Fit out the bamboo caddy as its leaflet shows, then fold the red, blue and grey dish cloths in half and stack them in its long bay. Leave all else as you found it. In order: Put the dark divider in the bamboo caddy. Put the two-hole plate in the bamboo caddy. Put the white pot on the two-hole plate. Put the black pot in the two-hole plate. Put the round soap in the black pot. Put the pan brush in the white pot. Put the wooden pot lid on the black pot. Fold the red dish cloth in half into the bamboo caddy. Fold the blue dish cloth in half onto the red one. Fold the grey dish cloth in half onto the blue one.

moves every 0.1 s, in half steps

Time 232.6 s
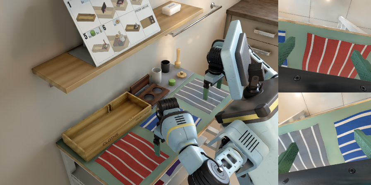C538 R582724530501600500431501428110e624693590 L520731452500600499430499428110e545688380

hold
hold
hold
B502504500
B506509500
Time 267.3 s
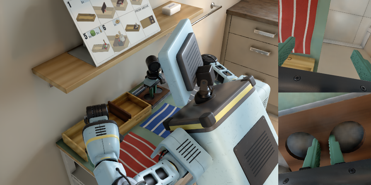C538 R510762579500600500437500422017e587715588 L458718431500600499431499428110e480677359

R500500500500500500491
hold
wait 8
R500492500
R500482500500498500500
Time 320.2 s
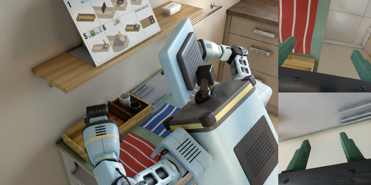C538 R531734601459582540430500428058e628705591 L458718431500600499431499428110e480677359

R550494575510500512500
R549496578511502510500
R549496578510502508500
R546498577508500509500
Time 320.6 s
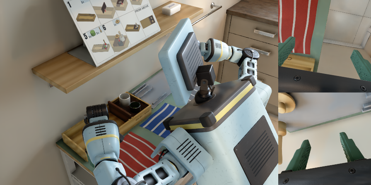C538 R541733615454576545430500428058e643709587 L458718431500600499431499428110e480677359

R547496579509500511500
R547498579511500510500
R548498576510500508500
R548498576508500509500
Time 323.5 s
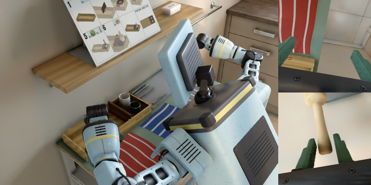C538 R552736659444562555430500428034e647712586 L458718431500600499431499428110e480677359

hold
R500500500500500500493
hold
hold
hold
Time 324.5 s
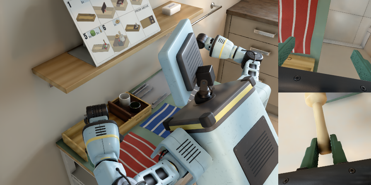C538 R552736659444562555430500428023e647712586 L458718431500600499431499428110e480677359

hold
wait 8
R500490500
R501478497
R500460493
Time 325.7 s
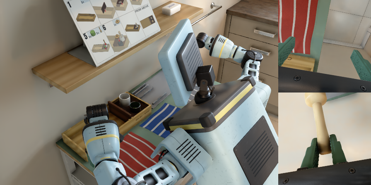C538 R552733659444562555430500428022e647711586 L458718431500600499431499428110e480677359

R499446487
R491448478
R480460465
R469474455
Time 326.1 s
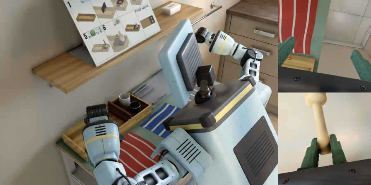C538 R550723654444562555430500428022e646709586 L458718431500600499431499428110e480677359

R461484449
R457488447
R459490446e483488506
R459490446
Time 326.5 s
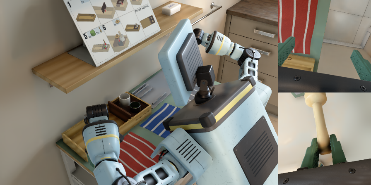C538 R541721643444562555430500428022e642708588 L458718431500600499431499428110e480677359

R459488446
R458490444
R459490446
R459488446
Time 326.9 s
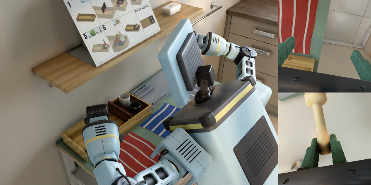C538 R533718631444562555430500428022e637706589 L458718431500600499431499428110e480677359

R459488446e465484508
R458490444
R458490444
R459488446
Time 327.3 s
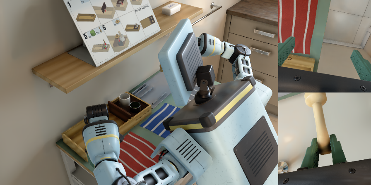C538 R524716619444562555430500428022e629704591 L458718431500600499431499428110e480677359

R459488446
R459490446e453482501
R458490444
R458490444
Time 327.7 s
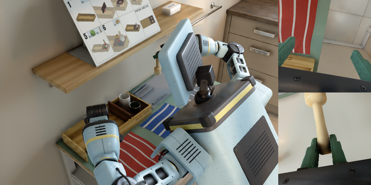C538 R515713608444562555430500428022e619700591 L458718431500600499431499428110e480677359

R459490446
R459490446
R457490447e445478492
R457494447
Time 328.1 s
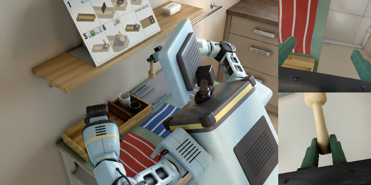C538 R505711596444562555430500428022e607697591 L458718431500600499431499428110e480677359

R457494447
R455498448
R452498447
R452498447e443486481
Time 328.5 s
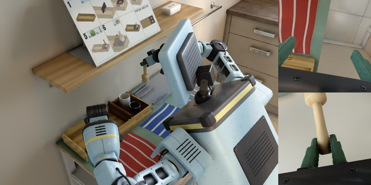C538 R496711585444562555430500428022e594694588 L458718431500600499431499428110e480677359

R455498448e440484476
R455500448e442488475
R454500449e443490474
R454502449e444490471
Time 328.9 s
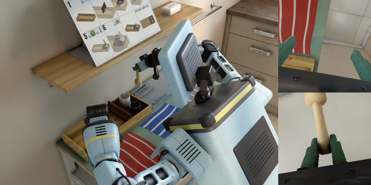C538 R486711574444562555430500428022e581692583 L458718431500600499431499428110e480677359

R452498447
R452500447
R454500449
R456500452
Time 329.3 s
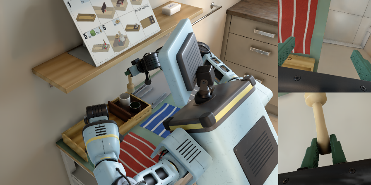C538 R477711564444562555430500428022e569690576 L458718431500600499431499428110e480677359

R458500456e455490462
R469500465
R481500477
R492500491
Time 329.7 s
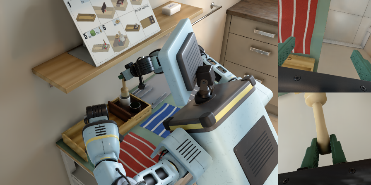C538 R469711555444562555430500428022e562689569 L458718431500600499431499428110e480677359

hold
hold
R500500500
R500504500
R500508500
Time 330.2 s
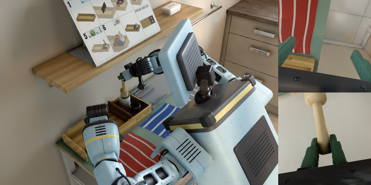C538 R468711555444561555430500428022e561689569 L458718431500600499431499428110e480677359

R500512500
R500512500
R500512500
R500510500
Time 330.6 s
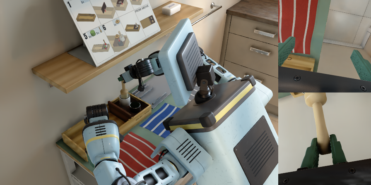C538 R468713555444562555430500428022e561691570 L458718431500600499431499428110e480677359

R500510500
R500510500
R500512500
R500512500
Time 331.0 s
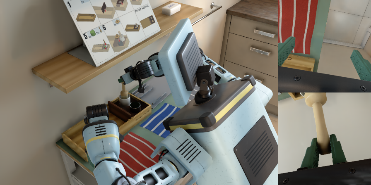C538 R468716555444561555430500428022e561692570 L458718431500600499431499428110e480677359

R500512500
R500512500
R500512500
R500512500
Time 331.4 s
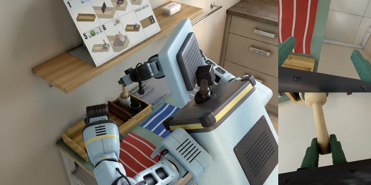C538 R468718555444562555430500428022e561693570 L458718431500600499431499428110e480677359

R500510500
R500510500
R500512500
R500512500
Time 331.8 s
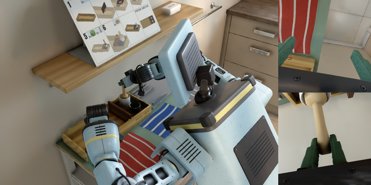C538 R468721555443561555430500428022e561695571 L458718431500600499431499428110e480677359

R500512500
R500512500
R500512500e501500502
R500510500
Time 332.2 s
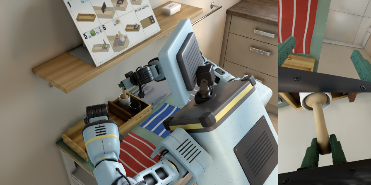C538 R468724555444562555430500428022e561696571 L458718431500600499431499428110e480677359

R500510500
R500512500
R500512500
R500510500
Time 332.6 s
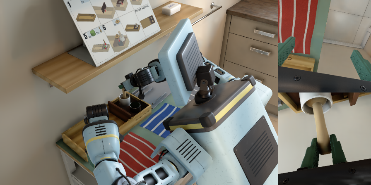C538 R468726555443562555430500428022e561697571 L458718431500600499431499428110e480677359

R500510500
R500512500
R500512500
R500512500
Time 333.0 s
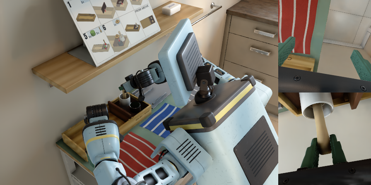C538 R468728555443562555430500428022e561698572 L458718431500600499431499428110e480677359

R500512500
R500512500
R500510500
R500510500
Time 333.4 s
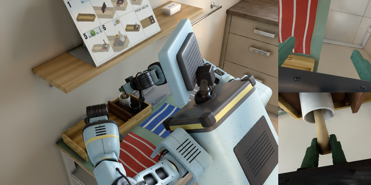C538 R468731555443561555430500428022e561700572 L458718431500600499431499428110e480677359

R500510500
R500510500
R500510500
R500508500
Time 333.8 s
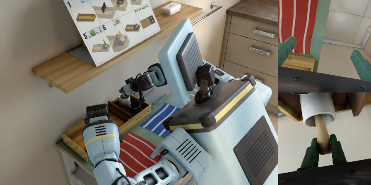C538 R468733555443562555430500428022e561701572 L458718431500600499431499428110e480677359

R500506500
R500500500
hold
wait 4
R500502500499500498506
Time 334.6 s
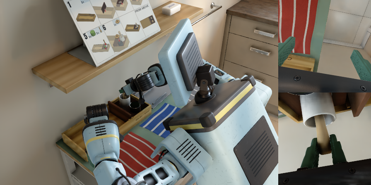C538 R468733555443561555430500428022e561701572 L458718431500600499431499428110e480677359

R500502500500500500510
R500502500500500500506
R500500500500500500514
hold
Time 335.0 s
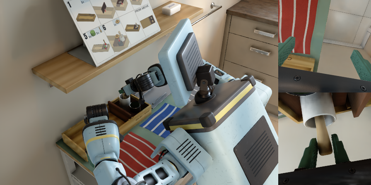C538 R468733555443562555430500428032e561702572 L458718431500600499431499428110e480677359

hold
hold
hold
hold
R509496492
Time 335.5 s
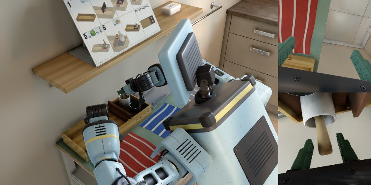C538 R468733555444562555430500428046e561701572 L458718431500600499431499428110e480677359

R520490483499500498500
R537478469496500498500
R550472463495502496500
R560480483493502493500e525484517
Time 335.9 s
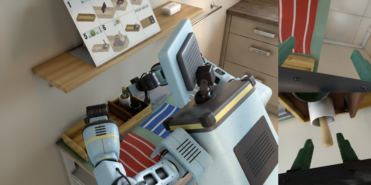C538 R477729549445564553430500428046e562699573 L458718431500600499431499428110e480677359

R564494512488500489500e544490532
R565506539486500485500e556500540
R566512555485500484500e567512545
R567516564485500484500e573514544
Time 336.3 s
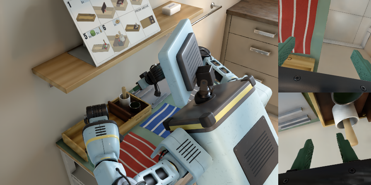C538 R491730557452575546430500428046e573699581 L458718431500600499431499428110e480677359

R567514564485500484500e579514542
R566514563485500484500e576508535
R566516563485500484500
R567514564486500485500
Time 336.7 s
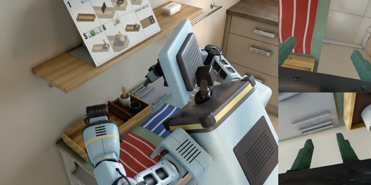C538 R505733571461584537430500428046e590702588 L458718431500600499431499428110e480677359

R567514564485500484500
R566514563485500484500
R566516563486500485500e569506511
R566518563486502485500
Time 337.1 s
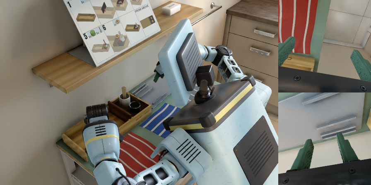C538 R520736584471592527430500428046e605705592 L458718431500600499431499428110e480677359

R564518564486502485500
R562520565486500485500
R561520566487500487500
R559524564489500486500
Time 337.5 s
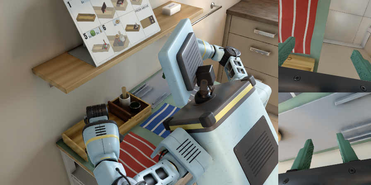C538 R533741598481597518430499428046e617707592 L458718431500600499431499428110e480677359

R559524564489500486500
R558526565490498488500e538504497
R559526567490500488500
R559524567488500489500
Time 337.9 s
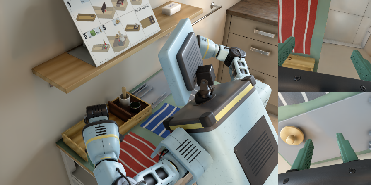C538 R546746612490599509431500428046e625709592 L458718431500600499431499428110e480677359

R559526564487500487500
R557524564490500488500
R554522558490500488500
R539516544492500491500
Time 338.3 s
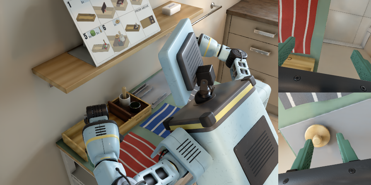C538 R557750623498600501431499428046e627711592 L458718431500600499431499428110e480677359

R524512527497500495500
R510506512
hold
hold
hold
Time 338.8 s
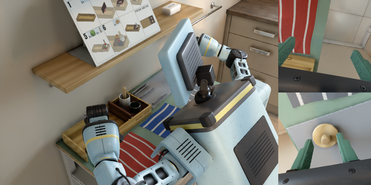C538 R560752627500600500431500428046e627711592 L458718431500600499431499428110e480677359

R498504501499500498497
R498508504499500498494
R496516505
R494522506500500500497
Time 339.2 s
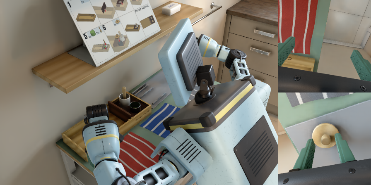C538 R559754628501600499431500428037e626712592 L458718431500600499431499428110e480677359

R493526504
R493526504e496502500
R496520505
R496510505
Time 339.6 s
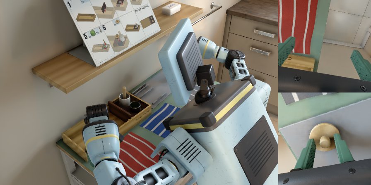C538 R558759629501600499431500428037e625713592 L458718431500600499431499428110e480677359

R498506501
hold
R500500500
hold
R500500500500498500491
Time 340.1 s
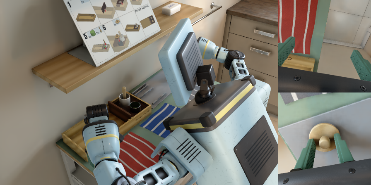C538 R558759629501600499431500428037e625713592 L458718431500600499431499428110e480677359

hold
hold
hold
R500500500500500500494
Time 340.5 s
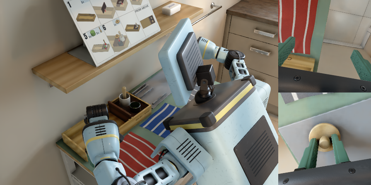C538 R558759629501600499431500427022e625713592 L458718431500600499431499428110e480677359

hold
R500500500500500500494
hold
R500500500500500500490
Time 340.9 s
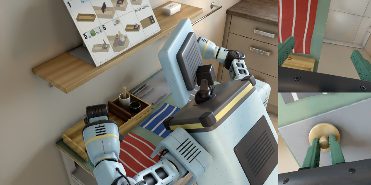C538 R558759629501600499431500427019e625713592 L458718431500600499431499428110e480677359

hold
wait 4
R499490498
R497478495
R495458489
